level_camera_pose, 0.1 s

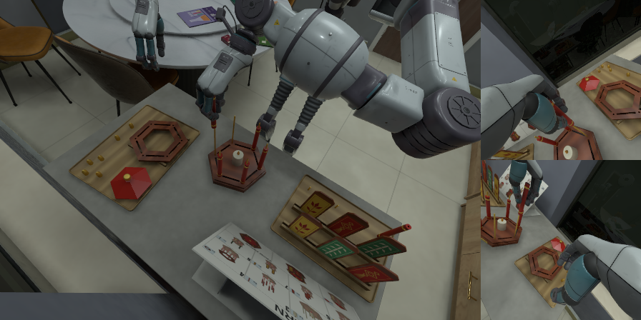R -238 452 665, 0 100 0, -18 0 -98, 56, tips 21 20 153, 33 96 154, 9 96 154. L -32 443 438, -2 100 -2, 58 3 82, 5, tips 21 -45 154, 34 -73 155, 9 -68 155. Base. Camera 704, 8 85 53, 100 -9 0
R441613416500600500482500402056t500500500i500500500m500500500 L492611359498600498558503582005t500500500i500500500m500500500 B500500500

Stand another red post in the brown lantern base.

L493612359496600499558504582000t501495498i499504499m500502499
